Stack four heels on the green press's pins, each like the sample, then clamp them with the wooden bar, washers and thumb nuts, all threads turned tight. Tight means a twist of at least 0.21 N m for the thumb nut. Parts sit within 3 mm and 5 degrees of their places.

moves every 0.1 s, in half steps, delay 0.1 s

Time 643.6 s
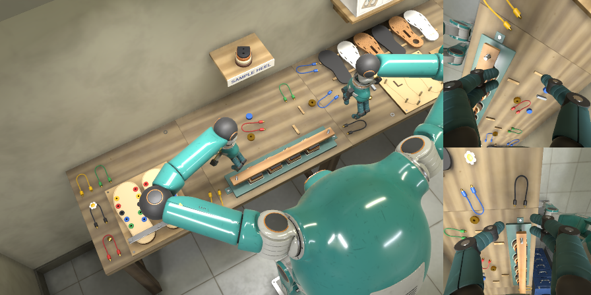C562 R604829464501600500547500412043t500470646i512529647m488529647e677776452 L487839419497600508417492555063t500547645i512468633m488465636e444776354

R511516509 L447510538511470502500t500491490i500510497m500510494
R502506504 L445506541512472503500t500489487i500512499m500510498
L446508539511472502500t500489489i500510500m500512500e499500497
L446508539512474500500t500491493i500505500m500505500
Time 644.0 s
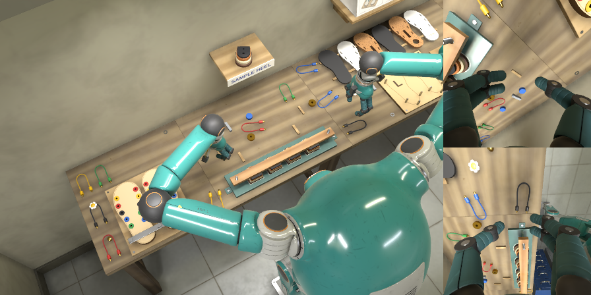C562 R605831465501600500547499412043t500470646i512529647m488529647e678776451 L476841428493599515407488534038t500533632i512480630m488477631e444778354

L445506541512474500500t500493497i500503500m500505500
R500502500500498500500 L445510541512474500500t500494500i500502500m500503500
L444508543512474500500t500495500
L444508543513476499500t500493500
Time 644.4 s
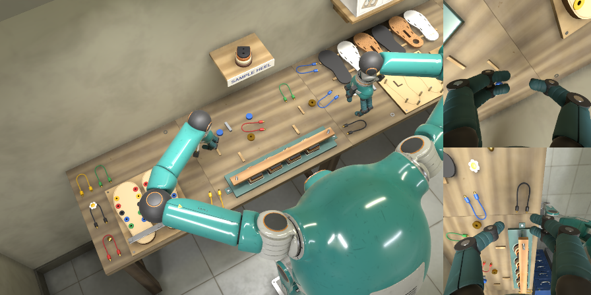C562 R605831465501600500548499412043t500470646i512529647m488529647e678776451 L463843437489597521402486514026t500525629i512483630m488482631e444780355

L445508541513476499500t500494500
L447508542513476499500t500495500
L446508544513476499500t500499500i500501500m500501500
L444510543513476499500t500498499i500503499m500503499
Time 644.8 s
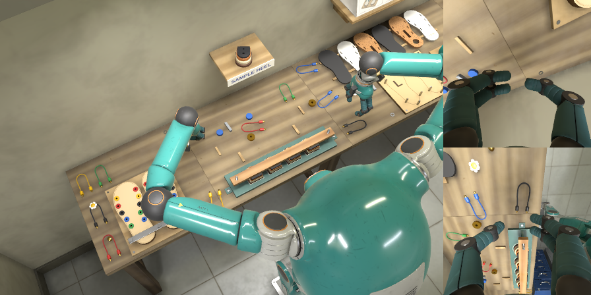C562 R605831465501600500548499412043t500470646i512529647m488529647e678776451 L451845447486595528401487495019t500520629i512483630m488483631e445783357

L446512544511476498500t500499500i500501500m500501500
L446514544511478498500t500498500i500499500m500499500e508510524
L447516542514478497500
L447518542514476497500m500499500
